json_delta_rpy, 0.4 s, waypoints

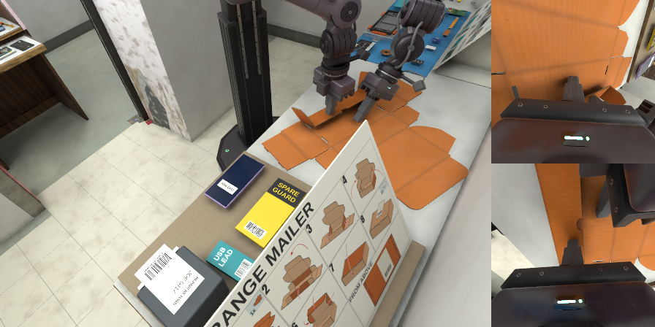R 447 40 34, 2 1 -100, 99 13 2, 0. L 496 104 16, 9 -58 -81, 10 -80 58, 0. Base. Camera 995 -384 627, -62 17 -77, 39 92 -11

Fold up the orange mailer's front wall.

{"right": {"position": {"x": -14.0, "y": -11.2, "z": 32.2}, "rotation": {"roll": 0.0, "pitch": 0.8, "yaw": 0.0}, "grip": 0.24}, "left": {"position": {"x": -3.1, "y": -0.4, "z": -10.2}, "rotation": {"roll": 0.6, "pitch": 0.7, "yaw": -0.1}}, "base": {"forward": -0.1, "left": -0.1, "turn_left": 0.0}}
